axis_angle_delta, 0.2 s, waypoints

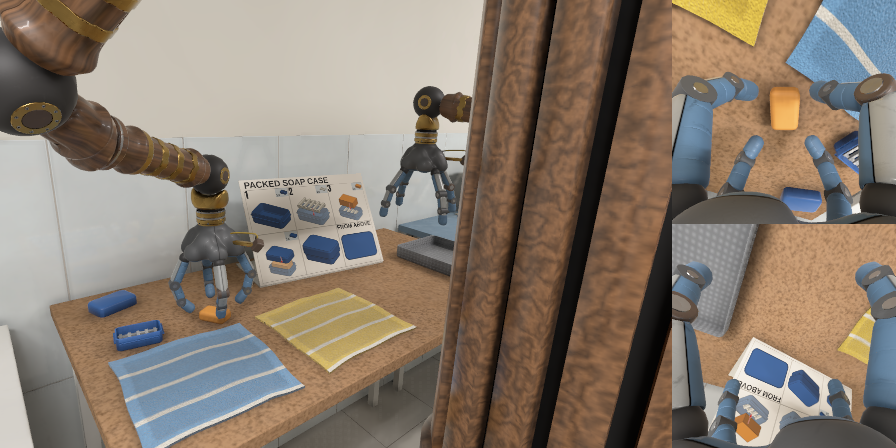R 631 -243 1031, 0 0 -100, 0 100 0, 195, tips 0 -110 179, 109 0 179, 0 109 179, -109 0 179. L 559 315 868, 0 -1 -100, -99 -11 0, 87, tips 0 53 179, 53 0 179, 0 -54 179, -54 0 179. Base. Camera -315 385 1292, 89 -36 -27, -36 -93 4

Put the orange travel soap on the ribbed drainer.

right position: 0.0 0.0 0.0; rotation: 0.41 -0.91 0.04 0.1
left position: 0.0 0.0 -1.8; rotation: 0.24 -0.81 0.54 0.2; gripper: 7.9; thumb: 0.0 -0.5 0.0; index: -0.5 0.0 0.0; middle: 0.0 0.5 0.0; ring: 0.5 0.0 0.0
base: 0.0 0.0 0.0
